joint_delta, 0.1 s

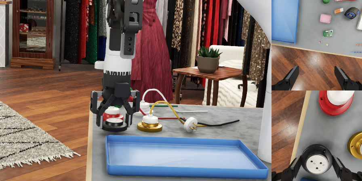R joints -36 40 -9 108 10 33 -61, 439 -548 36, 0 0 -100, -99 -13 0, 74. L joints 41 49 0 32 0 99 139, 537 -82 299, 0 0 -100, 0 100 0, 85. Camera 695 615 380, -25 -94 -21, -97 25 7

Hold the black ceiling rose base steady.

R472499458514551497626490 L500500500499500501500500
